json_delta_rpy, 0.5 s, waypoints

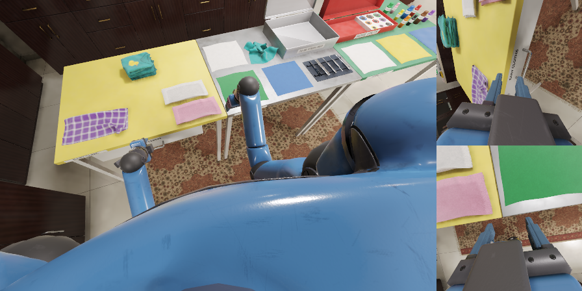R 523 -253 913, 37 0 -93, 0 -100 0, 69. L 475 206 874, 69 0 -73, -73 0 -69, 31. Base. Camera 62 -19 1560, 40 -13 -91, -31 -95 0

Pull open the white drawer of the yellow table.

{"right": {"position": {"x": 0.4, "y": 0.1, "z": -0.2}}, "left": {"position": {"x": 14.5, "y": 8.2, "z": -109.6}, "rotation": {"roll": -0.2, "pitch": -4.6, "yaw": 0.0}}}
